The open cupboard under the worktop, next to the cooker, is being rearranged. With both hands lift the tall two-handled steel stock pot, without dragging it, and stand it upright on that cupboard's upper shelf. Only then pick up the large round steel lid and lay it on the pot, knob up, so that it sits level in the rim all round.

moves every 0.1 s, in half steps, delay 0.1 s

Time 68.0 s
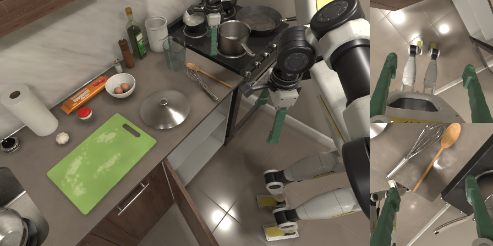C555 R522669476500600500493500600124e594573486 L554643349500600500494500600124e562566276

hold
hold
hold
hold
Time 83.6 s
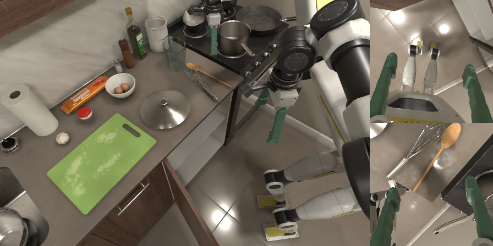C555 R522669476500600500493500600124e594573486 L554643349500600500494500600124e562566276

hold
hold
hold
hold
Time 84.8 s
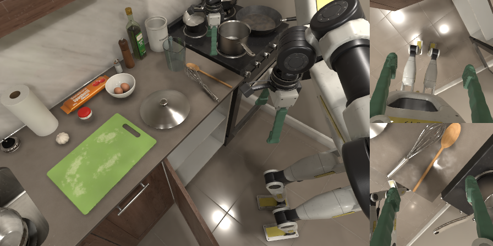C555 R522669476500600500493500600124e594573486 L554643349500600500494500600124e562566276

hold
hold
hold
hold
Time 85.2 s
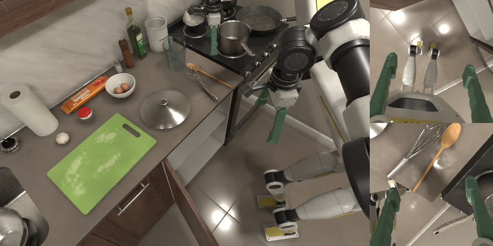C555 R522669476500600500493500600124e594573486 L554643349500600500494500600124e562566276

hold
hold
hold
hold
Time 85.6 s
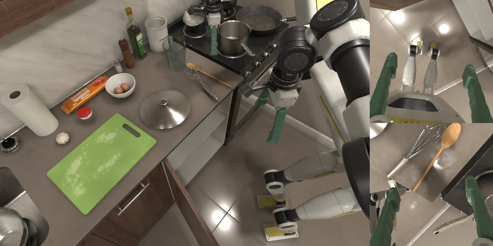C555 R522669476500600500493500600124e594573486 L554643349500600500494500600124e562566276

hold
hold
hold
hold
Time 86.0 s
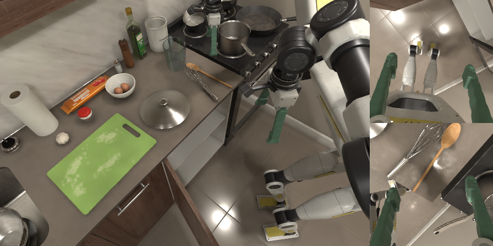C555 R522669476500600500493500600124e594573486 L554643349500600500494500600124e562566276

hold
hold
hold
hold
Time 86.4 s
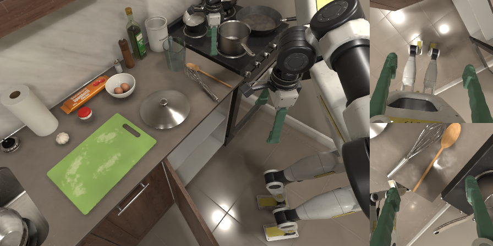C555 R522669476500600500493500600124e594573486 L554643349500600500494500600124e562566276

hold
hold
hold
hold
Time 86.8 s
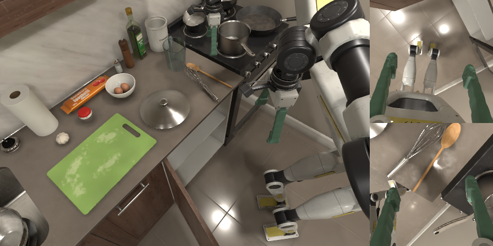C555 R522669476500600500493500600124e594573486 L554643349500600500494500600124e562566276

hold
hold
hold
hold
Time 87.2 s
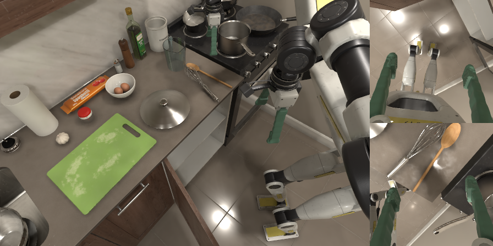C555 R522669476500600500493500600124e594573486 L554643349500600500494500600124e562566276

hold
hold
hold
hold
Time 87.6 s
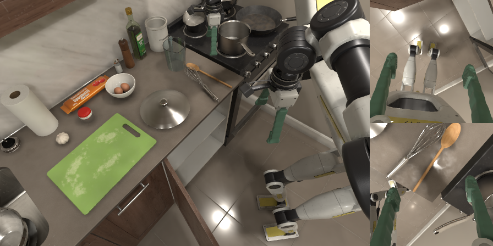C555 R522669476500600500493500600124e594573486 L554643349500600500494500600124e562566276

hold
hold
hold
hold
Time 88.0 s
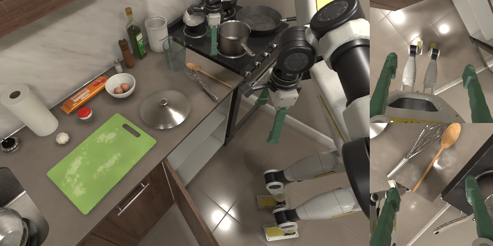C555 R522669476500600500493500600124e594573486 L554643349500600500494500600124e562566276

hold
hold
hold
hold
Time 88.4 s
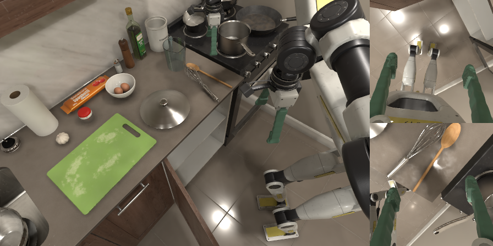C555 R522669476500600500493500600124e594573486 L554643349500600500494500600124e562566276

hold
hold
hold
hold
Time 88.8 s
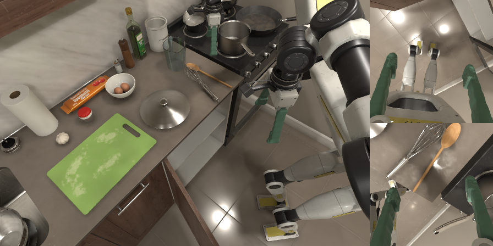C555 R522669476500600500493500600124e594573486 L554643349500600500494500600124e562566276

hold
hold
hold
hold
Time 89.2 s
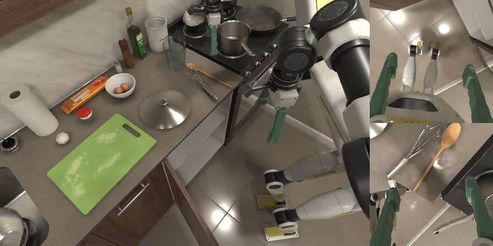C555 R522669476500600500493500600124e594573486 L554643349500600500494500600124e562566276

hold
hold
hold
hold
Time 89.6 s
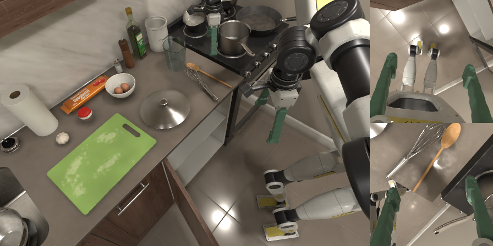C555 R522669476500600500493500600124e594573486 L554643349500600500494500600124e562566276

hold
hold
hold
hold
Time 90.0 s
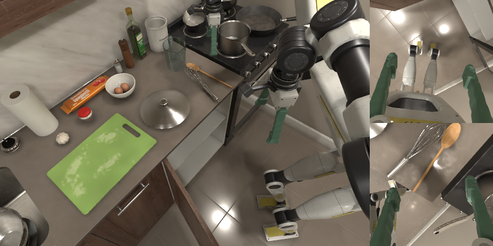C555 R522669476500600500493500600124e594573486 L554643349500600500494500600124e562566276

hold
hold
hold
hold
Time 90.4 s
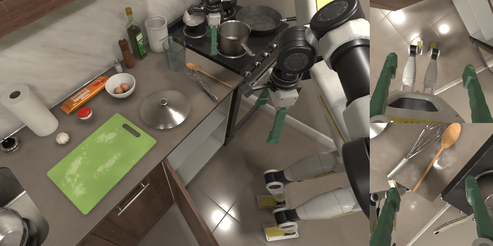C555 R522669476500600500493500600124e594573486 L554643349500600500494500600124e562566276

hold
hold
hold
hold
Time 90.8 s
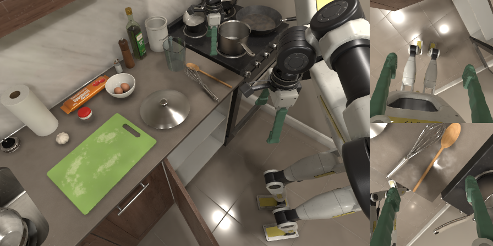C555 R522669476500600500493500600124e594573486 L554643349500600500494500600124e562566276

hold
hold
hold
hold
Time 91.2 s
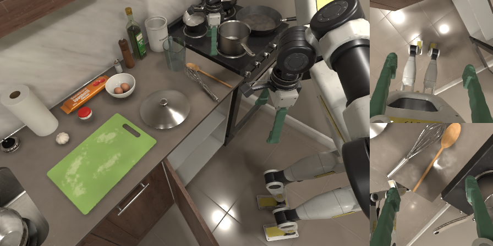C555 R522669476500600500493500600124e594573486 L554643349500600500494500600124e562566276

hold
hold
hold
hold
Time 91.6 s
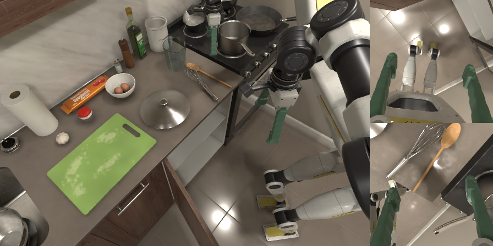C555 R522669476500600500493500600124e594573486 L554643349500600500494500600124e562566276

hold
hold
hold
hold
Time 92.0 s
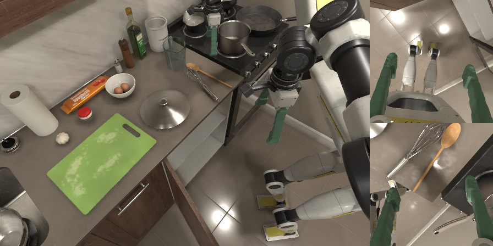C555 R522669476500600500493500600124e594573486 L554643349500600500494500600124e562566276

hold
hold
hold
hold
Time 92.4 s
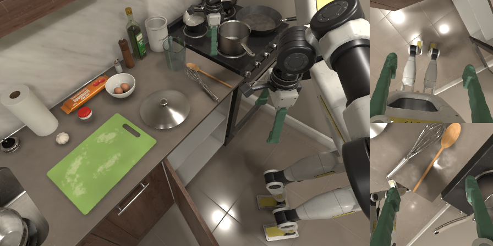C555 R522669476500600500493500600124e594573486 L554643349500600500494500600124e562566276

hold
hold
hold
hold
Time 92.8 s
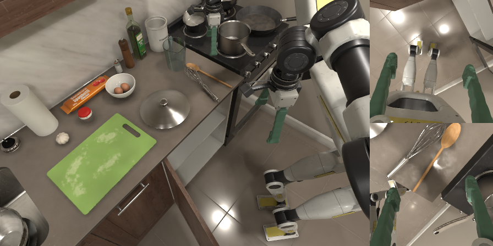C555 R522669476500600500493500600124e594573486 L554643349500600500494500600124e562566276

hold
hold
hold
R500496500 L500496500
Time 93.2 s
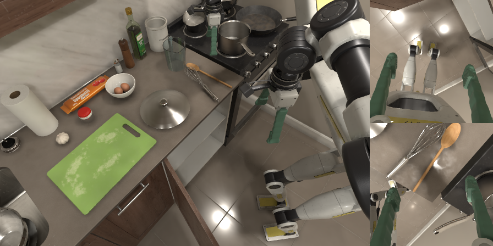C555 R522669476500600500493500600124e594573486 L554643349500600500494500600124e562566276

R500486500e500492504 L500486500e503486501
R500470500e502482508 L502472499e507470501
R500456500e503470505 L503458501e510460501
R502448499500500500500e504462500 L502448499501500502500e515454503
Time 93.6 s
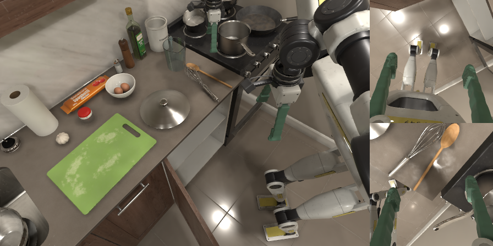C555 R522664476499600500493500600124e594571487 L554639349500600500494500600124e563562276

R500452500e504462500 L500452500e513456502
R500460500501500502500e503464501 L500460500e508460502
R500462500e501464502 L500462500e506460503
R500458500e500460500 L500458500e509458504
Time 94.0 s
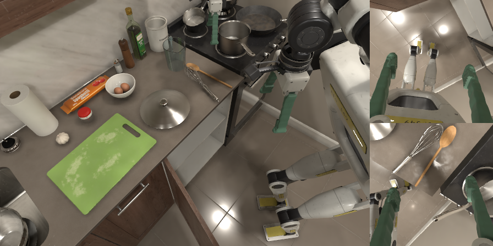C555 R522652476498600500493500600124e595561487 L555627349499600500494500600124e566550277

R500458500e500460500 L500458500e509458504
R500462500e500460500 L500462500e506460503
R500462500e497460499 L500462500e506460503
R500468500499500498500e496462500 L498468501e504464503
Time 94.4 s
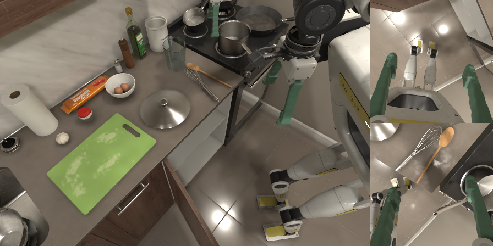C555 R522644476499600500493500600124e595554487 L555619349499600500494500600124e567543277

R500482500e493470504 L497482499499500498500e497472502
R498498501e493488504 L497496499
R498504501e495500503
R500502500500500500500
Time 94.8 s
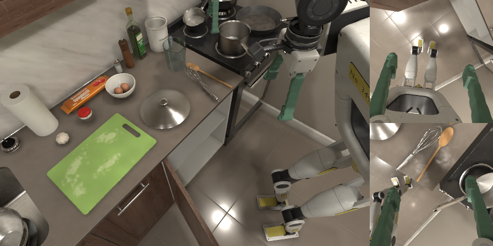C555 R522642476500600500493500600124e594548487 L554616349500600500494500600124e567537277

L500496500
hold
hold
hold
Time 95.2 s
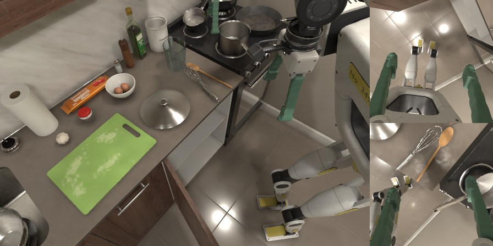C555 R522641476500600500493500600124e594548487 L554616349500600500494500600124e567538277

hold
hold
hold
hold
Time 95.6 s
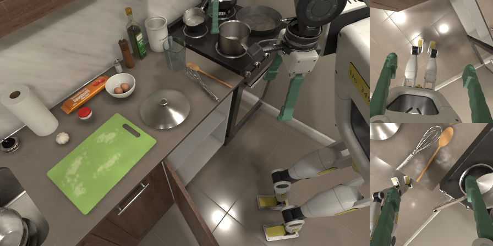C555 R522641476500600500493500600124e594548487 L554616349500600500494500600124e567538277

hold
hold
hold
hold
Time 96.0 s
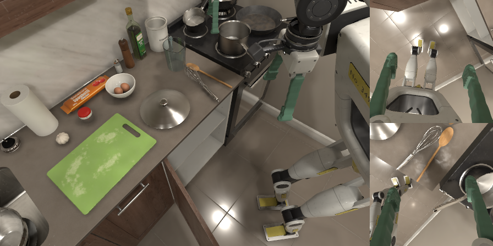C555 R522641476500600500493500600124e594548487 L554616349500600500494500600124e567538277

hold
hold
hold
hold
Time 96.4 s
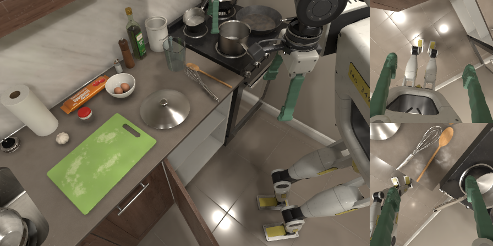C555 R522641476500600500493500600124e594548487 L554616349500600500494500600124e567538277

hold
hold
hold
hold
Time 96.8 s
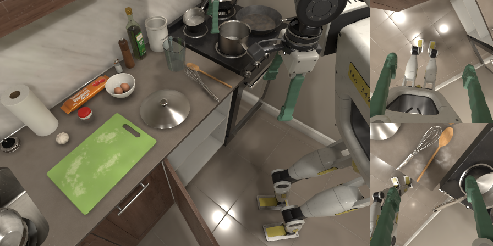C555 R522641476500600500493500600124e594548487 L554616349500600500494500600124e567538277

hold
hold
hold
hold
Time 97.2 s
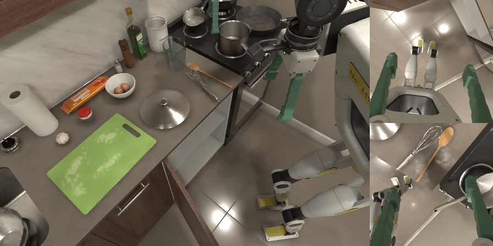C555 R522641476500600500493500600124e594548487 L554616349500600500494500600124e567538277

hold
hold
R500510496498492501500 L492506514511492491500e487512485
R499522489495484503500 L485514527520482482500e474524471
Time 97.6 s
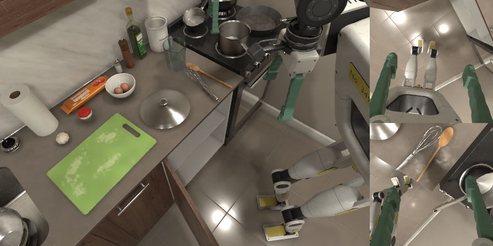C555 R522642476499600499491501600124e594549488 L554616350502600503491497600124e566539276

R497526486496482505500 L479516528520478479500e471530468
R498526488496482505500 L479514528520478479500e470532467
R499526487494480506500 L482514526518478479500e463540468
R501524486494480506500 L486514524518476479500e459548468
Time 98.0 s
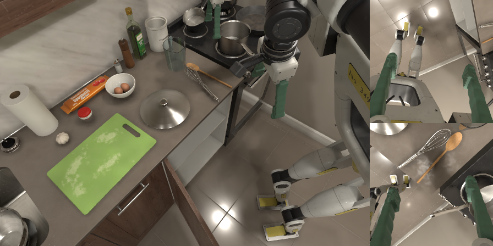C555 R521647473497600496479503598124e595552490 L550619356515597517476487596124e561544271

R501524486494482506500 L485516522515474478500e458554471
R499526487495482507500 L483516519513474479500
R498528485495482507500 L482516517512474477500
R500526484495482507500 L484516516510474476500
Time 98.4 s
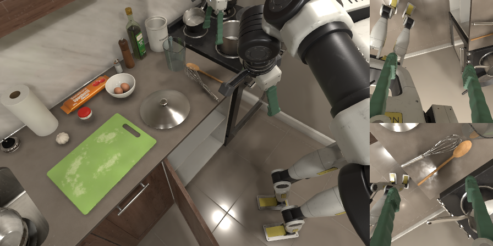C555 R521653470492599491464506593124e597557495 L546623360526591531455483588124e553555266

R502526483495482507500 L486516515510474476500
R501526481495482507500 L487516514508474477500
R501528481495484507500 L485516511508474477500
R501528481496484509500 L484516512507474475500
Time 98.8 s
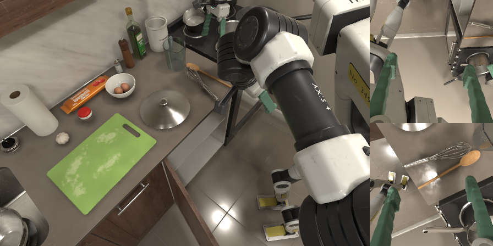C555 R522659466489598486452507587124e599562499 L543626364535584542436488576124e546567261

R501528481496482509500 L485518511504474475500
R502528478495482507500 L487518510504474475500
R502528478496484509500 L487518510504476475500
R502530476494484510500 L484520509502476476500
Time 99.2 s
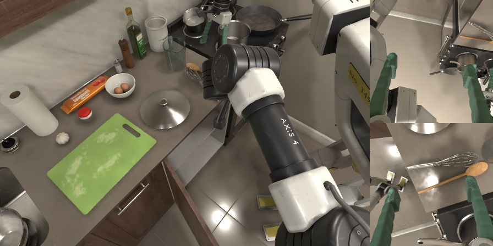C555 R522665462485597481440506580124e600568502 L540630366541575553421500561124e541579257

R501530474494484510500 L486518508501474474500
R503530473494484510500 L486518508501476474500
R505530472495484512500 L486520508501476474500
R504530470495484512500 L488520507499476473500
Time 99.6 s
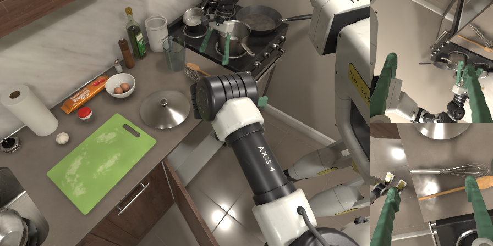C555 R522672456480595475430504572124e602576506 L537634368544566561412516546124e539591254

R505530468495484512500 L487520505499476473500
R506532467495486512500 L487518505501476474500
R507532464493486513500 L486522503499476473500
R507532464493486513500 L486522503499476473500
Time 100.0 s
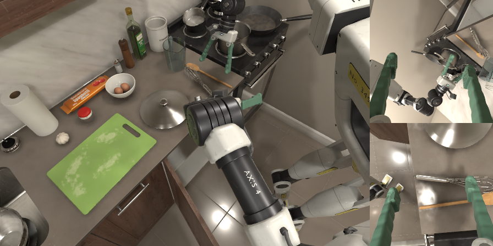C555 R524679449474592469422499563124e604585509 L534639369545557569411535529124e538603250

R508532461493486513500 L487522505499478473500
R510534457494486515500 L489522504498478471500
R511532455494488515500e507530505 L488522502498476471500
R510532453493490513500e501514502 L488524502498478471500
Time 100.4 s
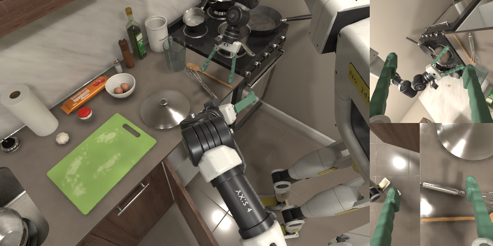C555 R526687438468586461416492553124e607598513 L531644370543548577418557510124e539617247

R512532452492492511500e505536504 L487522501499478473500
R512532452491494512500e511552503 L487524501498478471500
R511530455491496512500e506542503 L489524501496478472500
R513530454490498510500 L489524501496478472500
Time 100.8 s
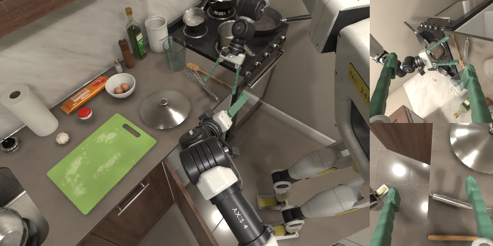C555 R529694428462581455414488550124e608607514 L528650370539541583432573496124e541628244

R516530452489502509500 L489526501498478471500
R516528452489504509500 L488526500498478471500
R520528454488506507500 L488526500498478471500
R523528455485508506500 L490526499496478472500
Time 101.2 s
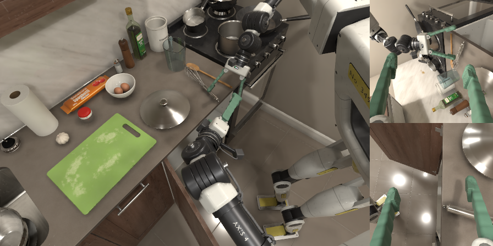C555 R532700419457575450416487552124e609613514 L526655370534535587448584486124e544636243

R523528459484510504500 L490526499496480472500
R524524461484512504500e523550496 L490526499498480471500
R524522466485514502500e528550496 L490526499498478471500
R523520471487514501500 L491528496495478471500
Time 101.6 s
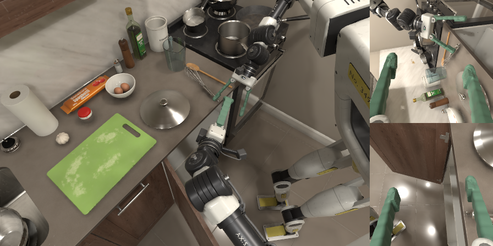C555 R537705410451568445421491560124e613623513 L523660370527531591471593477124e548645240

R520518475487514501500 L491528496495478471500
R519520478487516498500 L491528496498478471500
R517518481487516498500 L491528496498480471500
R516516484487516498500 L491528496498480471500
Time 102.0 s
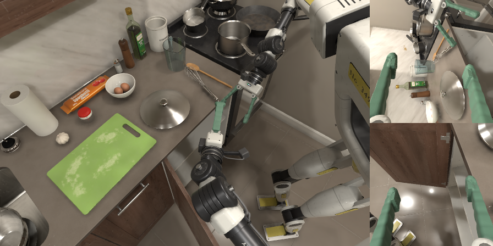C555 R542709405445563445428498570124e619633512 L521667369518529594497596471124e553654238

R514520485487516498500 L491528496498478471500
R512522484488516500500 L493530495496478472500
R508524489490516499500 L494528494496478472500
R504524491490518499500 L494528494498478471500
